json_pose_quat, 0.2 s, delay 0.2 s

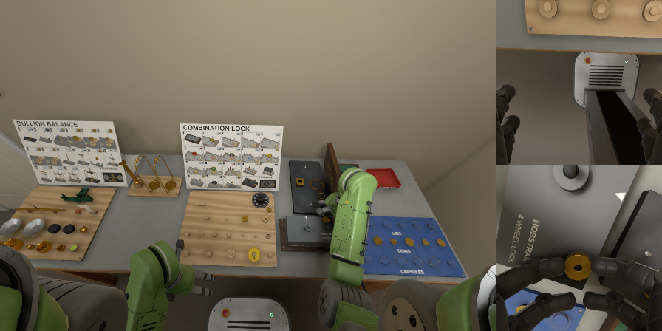R 423 -297 70, 0 0 -100, 93 37 0, 20, tips 19 -19 131, 18 18 131, -18 11 129, -18 -12 129. L 188 187 120, 0 0 -100, 0 -100 0, 126, tips 18 74 147, 18 -74 147, -18 -74 147, -18 74 147. Base. Camera 105 2 809, 61 1 -79, 2 -100 0
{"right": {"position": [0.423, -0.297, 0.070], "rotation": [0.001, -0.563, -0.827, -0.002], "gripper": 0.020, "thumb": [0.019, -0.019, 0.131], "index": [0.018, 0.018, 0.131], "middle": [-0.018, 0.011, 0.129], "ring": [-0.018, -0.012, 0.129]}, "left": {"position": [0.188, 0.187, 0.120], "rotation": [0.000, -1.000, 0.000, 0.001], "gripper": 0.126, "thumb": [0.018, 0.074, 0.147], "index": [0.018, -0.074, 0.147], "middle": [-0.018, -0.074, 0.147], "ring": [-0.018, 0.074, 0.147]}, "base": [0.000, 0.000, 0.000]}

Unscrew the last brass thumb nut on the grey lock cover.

{"right": {"position": [0.434, -0.284, 0.069], "rotation": [0.000, -0.115, -0.993, 0.002], "gripper": 0.005, "thumb": [0.019, -0.013, 0.128], "index": [0.018, 0.008, 0.127], "middle": [-0.018, 0.007, 0.127], "ring": [-0.018, -0.009, 0.127]}, "left": {"position": [0.188, 0.187, 0.121]}}
